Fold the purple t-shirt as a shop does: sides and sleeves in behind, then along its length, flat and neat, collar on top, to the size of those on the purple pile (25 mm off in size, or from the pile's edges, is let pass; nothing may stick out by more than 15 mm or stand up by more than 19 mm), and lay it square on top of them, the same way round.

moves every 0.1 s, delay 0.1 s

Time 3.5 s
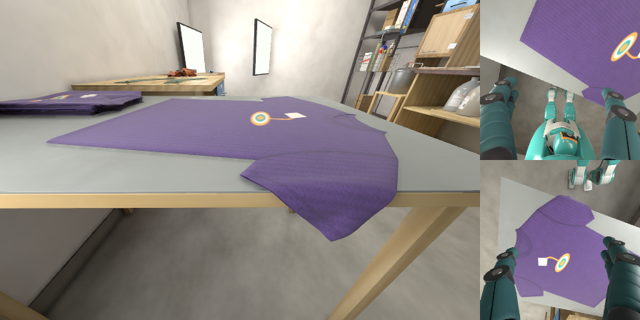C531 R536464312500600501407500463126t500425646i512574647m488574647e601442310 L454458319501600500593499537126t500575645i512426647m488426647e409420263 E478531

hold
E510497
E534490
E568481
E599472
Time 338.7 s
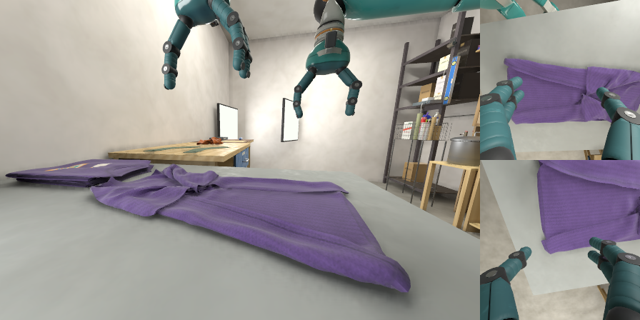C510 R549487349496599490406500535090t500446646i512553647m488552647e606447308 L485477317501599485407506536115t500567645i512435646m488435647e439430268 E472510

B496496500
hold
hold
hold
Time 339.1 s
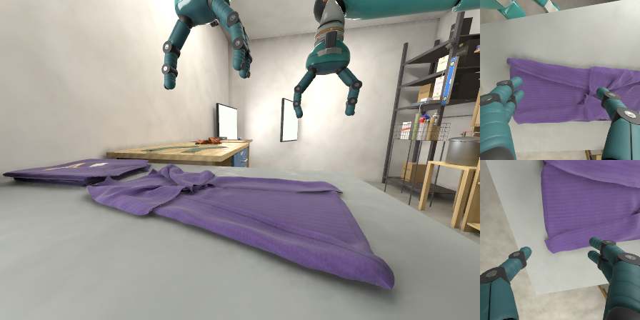C510 R549487349496599490406500535090t500446646i512553647m488552647e607447308 L485477317501599485407507536115t500567645i512435646m488435647e439430267 E472510

hold
Rt500502500i500498500m500499500 L502500499t500497500i500503500m500503500
R501501500t500506500i500497500m500497500 L502501499t500492501i500505501m500504501
R502503501t500503500i500498500 L505502497t500495500i500503500m500502500
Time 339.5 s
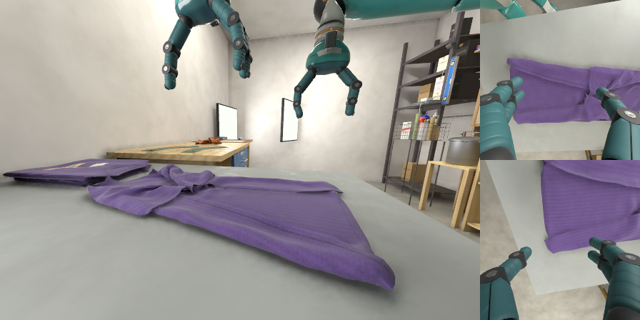C510 R549487349496599490406500535087t500448646i512552647m488552647e606447308 L485477317501599485407507536110t500564646i512437647m488437647e439430267 E472510

R503504501t500506500i500497500m500496500 L508503496501500500500t500495501i500504501m500503501
R504504501501500500500t500516499i500488500m500488500 L511503494t500485502i500513502m500512502
R504505501t500502500i500496500m500496500 L512504493501500500500t500499500i500504500m500503500
R505507502t500497500 L515506492501500500500t500501499i500502499m500501499
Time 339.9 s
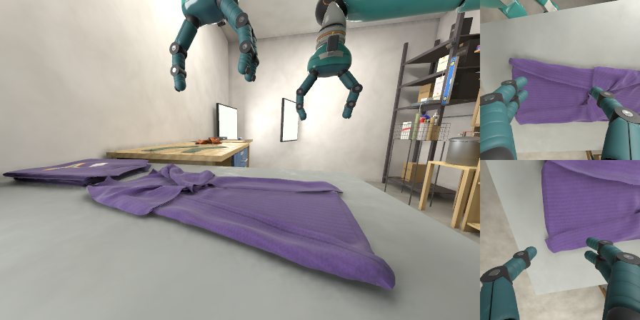C510 R550489349496600491406499535070t500458646i512545647m488544647e607448307 L489478315501599486407506536093t500554647i512445648m488443648e439430267 E472510

R506509502501500499500t500501500i500496500m500495500 L518507491502500500500t500504498i500500498m500499498
R508510502t500498500i500499500m500500499 L521509489t500500499i500502499m500501499
R508510502501500500500t500502500i500496500m500496500 L522510488502500499500t500497500i500504500m500503500
R508511502501500500500i500500499m500501500 L523511488t500495500i500504500m500504500
